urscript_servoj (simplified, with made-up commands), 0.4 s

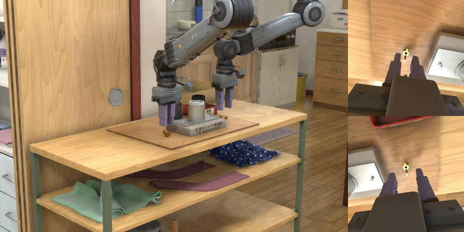R joints -10 24 -58 100 -11 -74 74, 156 -58 70, 0 0 -100, -3 -100 0, 40. L joints -39 10 -6 106 -9 -66 17, 166 238 61, 0 0 -100, -4 -100 0, 22. Torso joints 681. Base. Camera -1145 1604 547, 66 -71 -24, -73 -68 0
right: servoj([-0.1789, 0.4135, -1.0200, 1.7466, -0.1906, -1.2991, 1.2829])
right: rq_move(147)
left: servoj([-0.6799, 0.1666, -0.1062, 1.8514, -0.1531, -1.1513, 0.2898])
left: rq_move(196)
set_torso([0.681])
set_base([0.000, 0.000, 0.0000])

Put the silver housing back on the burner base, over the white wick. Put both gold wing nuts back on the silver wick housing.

right: servoj([-0.1721, 0.4074, -1.0256, 1.7166, -0.1845, -1.2760, 1.2798])
right: rq_move(195)
left: servoj([-0.6806, 0.1665, -0.1061, 1.8525, -0.1528, -1.1519, 0.2898])
set_base([0.000, 0.000, -0.0003])
